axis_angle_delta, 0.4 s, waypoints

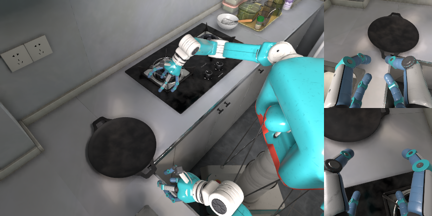R 553 -266 149, 54 20 -82, -9 -95 -29, 113, tips 0 -63 123, 63 0 123, 0 63 123, -63 0 123. L 542 203 171, 67 -43 -61, -2 -83 56, 40, tips 0 27 123, 27 0 123, 0 -27 123, -27 0 123. Camera 573 459 884, -2 -62 -79, -100 2 2

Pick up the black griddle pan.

right position: -3.4 -14.3 -0.8; rotation: 0.10 0.49 -0.86 23.7; gripper: 11.4; thumb: 0.0 -0.1 0.1; index: 0.0 0.0 0.0; middle: 0.0 0.0 0.0; ring: 0.0 0.0 0.0
left position: 1.6 -6.7 -8.4; rotation: -0.01 0.03 1.00 6.3; gripper: 4.0; thumb: 0.0 0.0 -0.1; index: 0.0 0.0 0.0; middle: 0.0 0.0 0.0; ring: 0.0 0.0 0.0
